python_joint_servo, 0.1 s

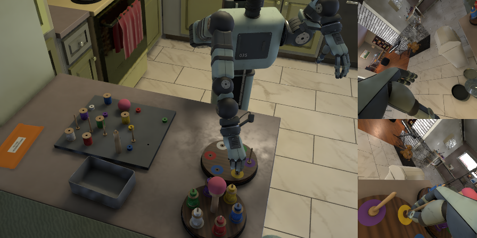R joints 129 -5 -6 81 -12 -7 5, 666 -170 54, 7 6 -100, 99 8 7, 0, tips 13 33 105, 13 48 105, 6 37 61, -8 34 54. L joints 169 23 49 112 67 -28 2, 446 168 280, 0 0 -100, -96 -29 0, 81, tips 13 10 103, 18 -89 104, 3 -89 105, -11 -90 102. Torso joints 718. Base. Camera 1383 -436 910, -75 7 -66, 9 100 0
right.servo_j([2.257, -0.085, -0.109, 1.411, -0.201, -0.115, 0.087])
right.gripper.move(0.000)
right.move_thumb(0.013, 0.033, 0.105)
right.move_index(0.013, 0.048, 0.105)
right.move_middle(0.006, 0.037, 0.061)
right.move_ring(-0.008, 0.034, 0.054)
left.servo_j([2.956, 0.393, 0.853, 1.947, 1.165, -0.482, 0.033])
left.gripper.move(0.081)
left.move_thumb(0.013, 0.010, 0.103)
left.move_index(0.018, -0.089, 0.104)
left.move_middle(0.003, -0.089, 0.105)
left.move_ring(-0.011, -0.090, 0.102)
torso.move(0.718)
base.move(0.000, 0.000, 0.000)

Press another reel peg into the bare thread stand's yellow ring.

right.servo_j([2.241, -0.083, -0.109, 1.408, -0.200, -0.104, 0.084])
right.move_thumb(0.012, 0.034, 0.104)
right.move_index(0.013, 0.046, 0.105)
right.move_middle(0.005, 0.037, 0.061)
left.servo_j([2.955, 0.392, 0.852, 1.946, 1.165, -0.481, 0.032])
